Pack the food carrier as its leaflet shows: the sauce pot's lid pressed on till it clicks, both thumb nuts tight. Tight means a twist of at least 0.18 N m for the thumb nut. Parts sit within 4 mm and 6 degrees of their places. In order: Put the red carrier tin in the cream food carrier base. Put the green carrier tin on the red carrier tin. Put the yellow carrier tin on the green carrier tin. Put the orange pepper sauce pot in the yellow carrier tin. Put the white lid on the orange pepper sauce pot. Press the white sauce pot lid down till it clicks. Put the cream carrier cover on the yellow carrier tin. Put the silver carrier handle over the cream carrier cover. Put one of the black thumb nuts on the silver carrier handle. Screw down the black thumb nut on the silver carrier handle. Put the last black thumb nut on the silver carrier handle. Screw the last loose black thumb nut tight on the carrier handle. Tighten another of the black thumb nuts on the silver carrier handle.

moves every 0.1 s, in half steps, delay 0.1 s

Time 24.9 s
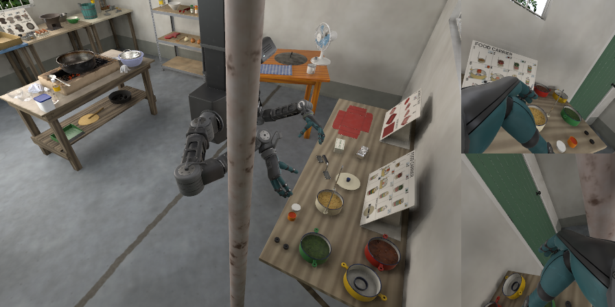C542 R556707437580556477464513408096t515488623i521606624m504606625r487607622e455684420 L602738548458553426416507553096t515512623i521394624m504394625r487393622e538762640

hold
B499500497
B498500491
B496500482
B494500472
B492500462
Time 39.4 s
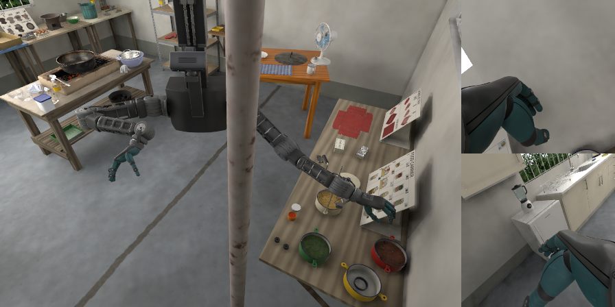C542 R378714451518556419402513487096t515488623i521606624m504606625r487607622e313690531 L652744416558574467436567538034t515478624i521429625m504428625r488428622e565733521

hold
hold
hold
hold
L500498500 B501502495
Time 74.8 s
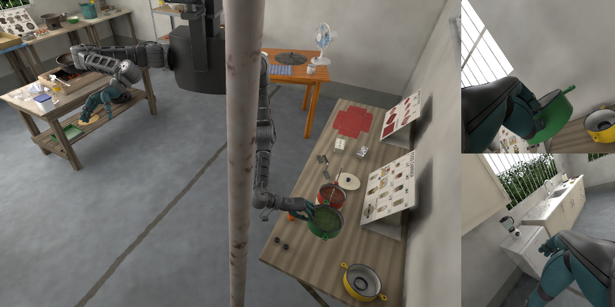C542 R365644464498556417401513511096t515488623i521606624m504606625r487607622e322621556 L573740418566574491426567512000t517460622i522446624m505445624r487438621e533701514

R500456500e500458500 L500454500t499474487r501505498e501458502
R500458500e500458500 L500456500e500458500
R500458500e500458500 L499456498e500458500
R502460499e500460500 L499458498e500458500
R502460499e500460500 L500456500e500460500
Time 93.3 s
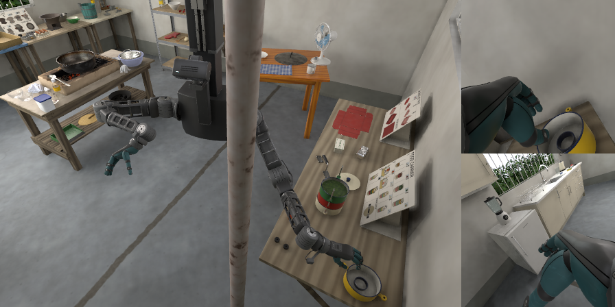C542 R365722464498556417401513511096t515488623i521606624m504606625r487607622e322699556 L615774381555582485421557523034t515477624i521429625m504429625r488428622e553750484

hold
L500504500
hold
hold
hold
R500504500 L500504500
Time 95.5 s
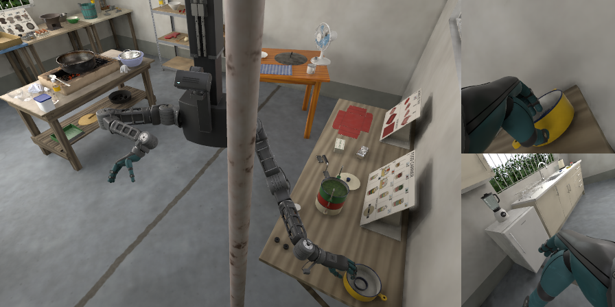C542 R365734464498556417401513511096t515488623i521606624m504606625r487607622e322710556 L615797380554583486421556523034t515477624i521429625m504429625r488428622e551759482

L500516500
L500506500
hold
hold
Lt500496500i500505500m500504500r500505500
hold
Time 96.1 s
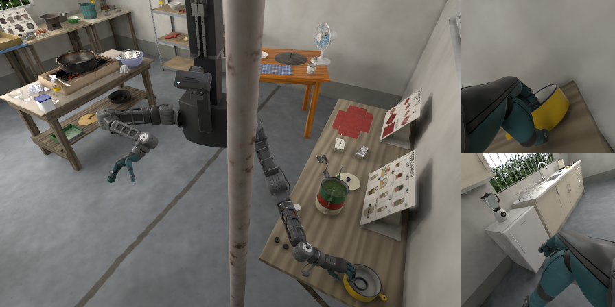C542 R365734464498556417401513511096t515488623i521606624m504606625r487607622e322710556 L615799380554583486421556523032t515477624i521430625m504430625r488429622e551759482

Li500505500m500504500r500505500
Lt500497500i500505500m500504500r500505500
Li500505500m500504500r500505500
Lt500497500i500505500m500504500r500505500
Lt500497500i500505500m500504500r500503500
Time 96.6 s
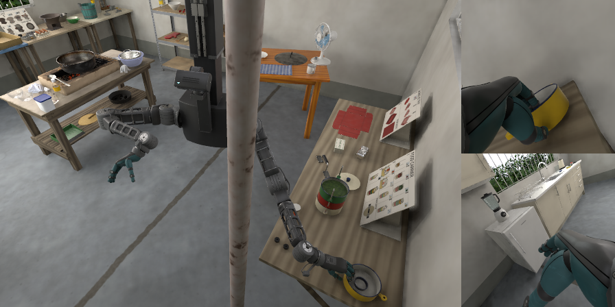C542 R365734464498556417401513511096t515488623i521606624m504606625r487607622e322710556 L615799380554583486421556523020t515472624i521438625m505436625r488436622e551759482

Lt500497500i500505500m499504500r500500499
Lt500497500i500505500m499504500r500499500
Lt500496500i500501500m500504500
Li500499499m500505500
Lt500496500m500505500
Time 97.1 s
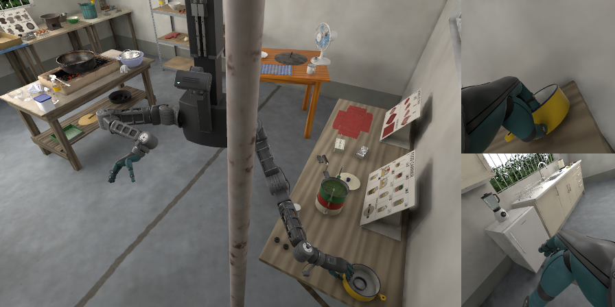C542 R365734464498556417401513511096t515488623i521606624m504606625r487607622e322710556 L615799380554583486421556523010t515467624i521443626m504442625r488437622e551759482

Lt500496500i500499500m500505500
Lt499500500i500499500m500505500
Lt500496498i500502499m500501499r500502499
Lt501491497i500504498
Lt501490497i500504499
Li500504499m501503498
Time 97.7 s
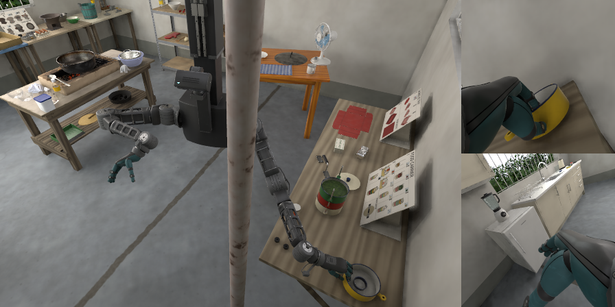C542 R365734464498556417401513511096t515488623i521606624m504606625r487607622e322710556 L615799380554583486421556524003t516462623i521444624m504446625r488438621e551759482

Lt500492498i500505499m501505498r500501500
hold
Lt500491497
Lr500501500
L500498500
L500476500
L501448502
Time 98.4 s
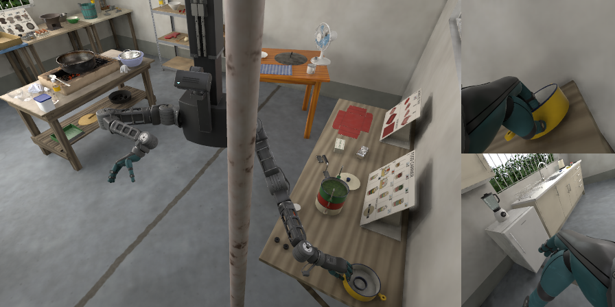C542 R365734464498556417401513511096t515488623i521606624m504606625r487607622e322710556 L615797380554583486421556524003t516463623i521444624m504447625r488439621e551759482

L502424512500506500500t501489496i499506498r500502499
L500412527500514500500t501487496i499507498m500505498
L502408546499518498500m500505497
L504408558499522498500
L503408562499526498500t501486495i500508497m500506497
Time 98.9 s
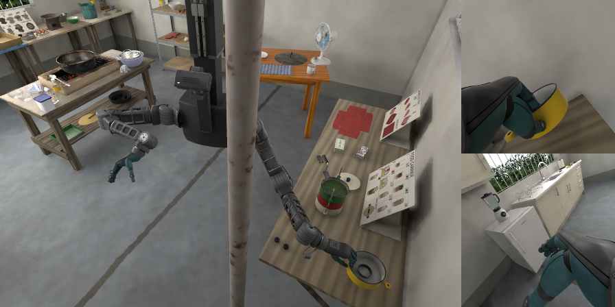C542 R365734464498556417401513511096t515488623i521606624m504606625r487607622e322710556 L615773390551583478425555535001t516462624i521445625m504447625r488440621e561768496

L503406562499526498500
L504408564502526499500e553504565
L505410566502526499500e552498561
L504414570500526500500e543500562
L506422576500528500500e535502562
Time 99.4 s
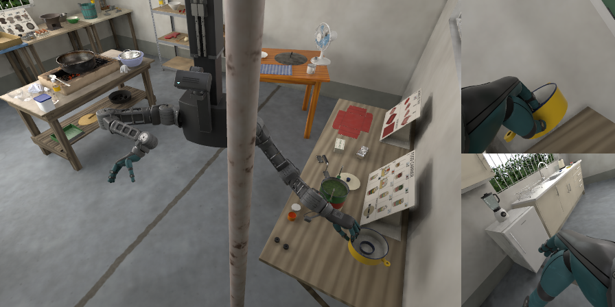C542 R365734464498556417401513511096t515488623i521606624m504606625r487607622e322710556 L616750408544583466435555553000t516462624i521445624m504447625r488440621e573770513

L507432584500528500500e528504567
L507440592500528500500
L509450598500528500500
L510460602500528500500
L510474606500528500500
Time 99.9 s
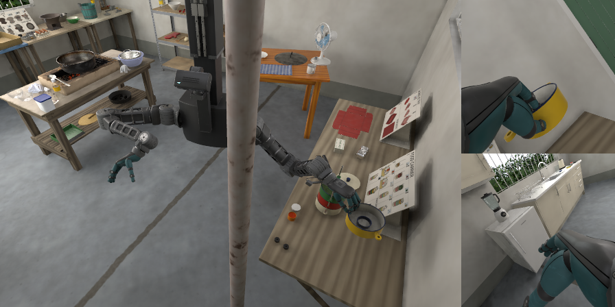C542 R365734464498556417401513511096t515488623i521606624m504606625r487607622e322710556 L618737431535583457450555567000t516462624i521445624m504447625r488440621e577773531

L510484608500526500500
L512494608500526500500e483522564
L512498608501526502500e482520561
L513500609501524502500e479518553
L513500609498524501500e478516547
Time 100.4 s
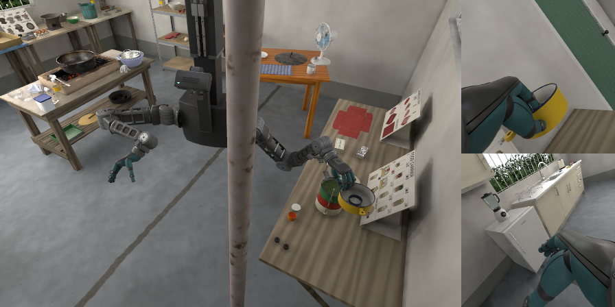C542 R365734464498556417401513511096t515488623i521606624m504606625r487607622e322710556 L620734459524584451467555577000t516462623i521445624m504447625r488440621e573779547

L513504609499524503500e482512542
L513504611501526502500e488506533
L513502611501526502500t500487495
L513502609501526502500
L513510603501524502500
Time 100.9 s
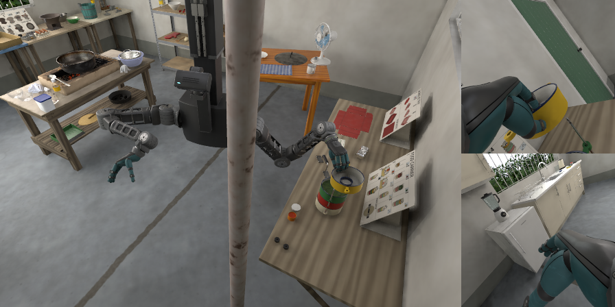C542 R365734464498556417401513511096t515488623i521606624m504606625r487607622e322710556 L622735491511584446488555583000t516462623i521445624m504447625r487440621e570780556

L512520593501522502500
L509532565499514503500
L506542530
L504536505
L502520499501500502500
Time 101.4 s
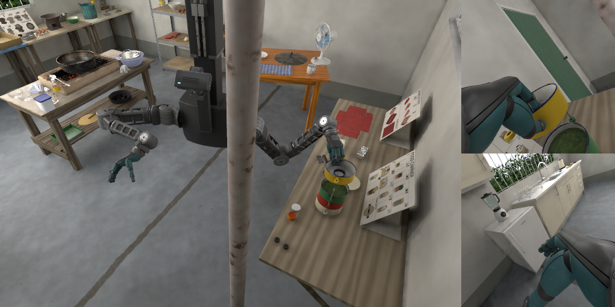C542 R365734464498556417401513511096t515488623i521606624m504606625r487607622e322710556 L623743502505584445495555583000t516462623i521445624m504447625r488440621e566782560

L502508499
hold
hold
L507510502504504507500
L513524502510506511500t500488496i499508497r500501500
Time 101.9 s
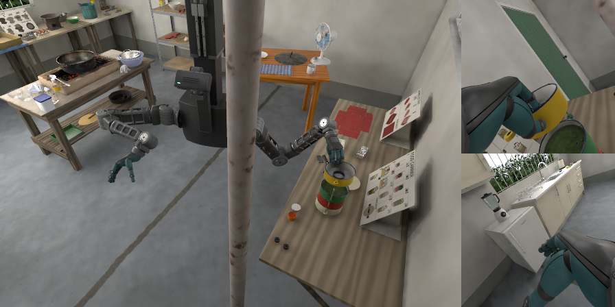C542 R365734464498556417401513511096t515488623i521606624m504606625r487607622e322710556 L623744503503585447495553585000t516461623i521445624m504447625r488440621e566781560

L513530502509504508500
L507528502504502505500
L501520502
L500510500500500500500
hold
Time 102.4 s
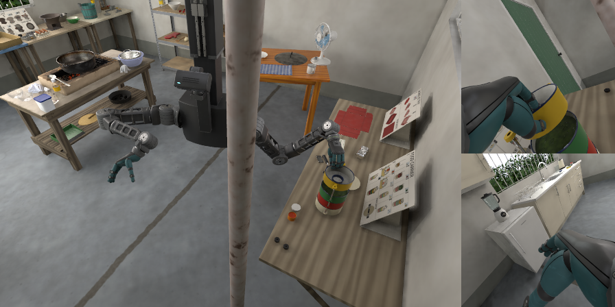C542 R365734464498556417401513511096t515488623i521606624m504606625r487607622e322710556 L625750503498587451494549587000t516462624i521445624m504448625r487440621e566781561

hold
hold
hold
L501498502
L501498502500502500500
hold
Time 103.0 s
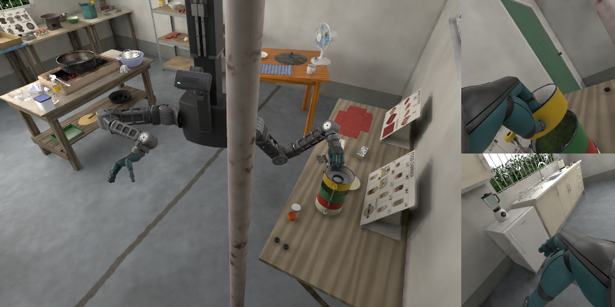C542 R365734464498556417401513511096t515488623i521606624m504606625r487607622e322710556 L625750503498587451495549587000t516462624i521446624m504448625r487440621e566781562

L500498500
hold
L500498500499500498500
hold
L500500500
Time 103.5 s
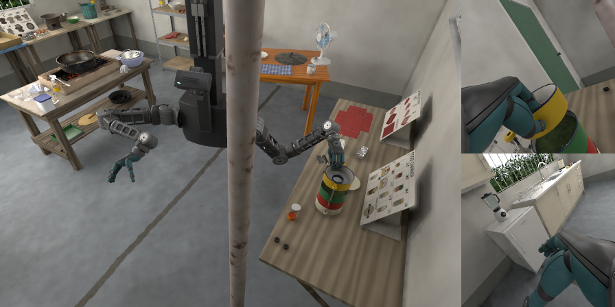C542 R365734464498556417401513511096t515488623i521606624m504606625r487607622e322710556 L625750503498587451495549587000t516462623i521446624m504448625r487440621e567781562

L500504500
L500508500
L501510502
L501510502
L500510500
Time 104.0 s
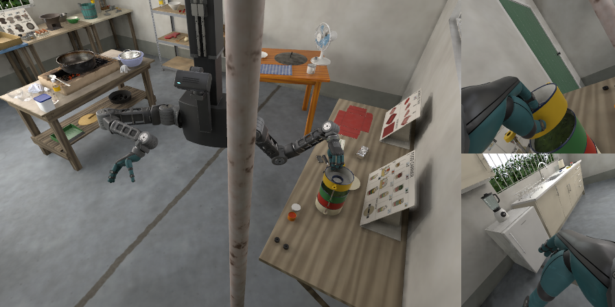C542 R365734464498556417401513511096t515488623i521606624m504606625r487607622e322710556 L625753503498587451495549587000t516462623i521446624m504447625r487440621e565782562

L500508500
L500504500
hold
Lt499489497m501505498r500501500
hold
L500498500
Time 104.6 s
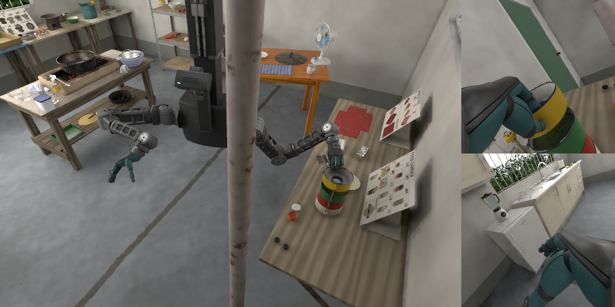C542 R365734464498556417401513511096t515488623i521606624m504606625r487607622e322710556 L625753503498587451495549587000t515462624i521446624m504447625r487441621e564782562

L500486500
L500474500
L500478500
L500490500
L500498500
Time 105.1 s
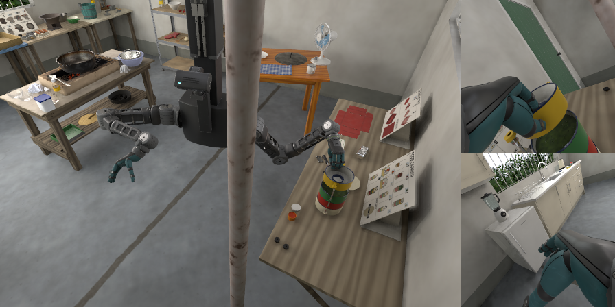C542 R365734464498556417401513511096t515488623i521606624m504606625r487607622e322710556 L625750503498587451495549587000t515462624i521446624m504447625r487441621e567781562

hold
hold
L500500500502500499500
L500500500504498499500
hold
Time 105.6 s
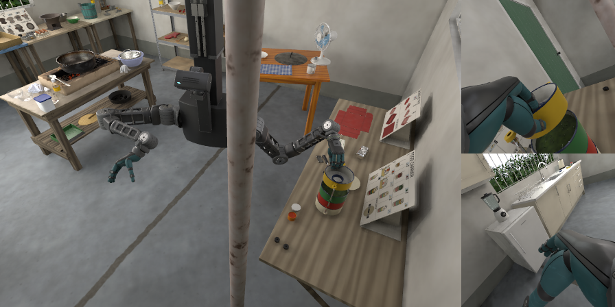C542 R365734464498556417401513511096t515488623i521606624m504606625r487607622e322710556 L625750503499588453495547588000t515462624i521446624m504447626r487441621e567781562

hold
L500500500
L500504500
L500508500500498500500
L500510500
